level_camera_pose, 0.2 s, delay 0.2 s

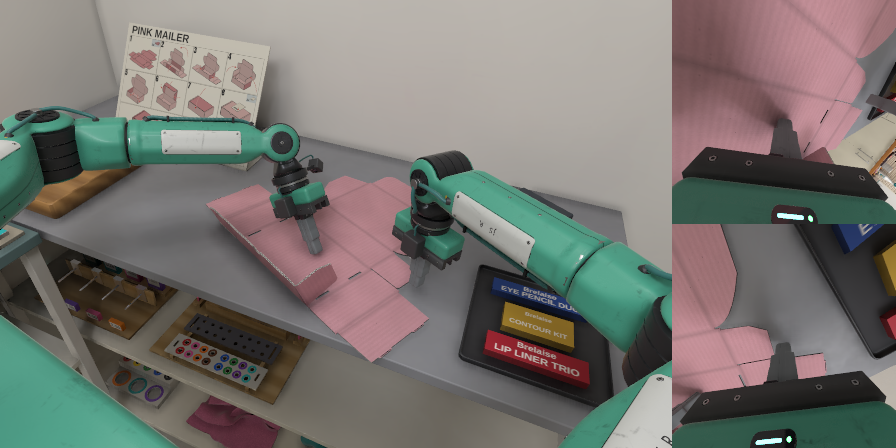R 167 542 552, -1 100 -1, 63 0 -78, 0. L -17 557 646, 35 85 -39, 68 -52 -51, 0. Base. Camera 1423, 3 61 79, 100 -4 0
R542635388499600499563500422000 L496639411535585461568448449000 B500500500

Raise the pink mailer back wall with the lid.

R543641389500600500565500424000 L495642411534585460569448449000
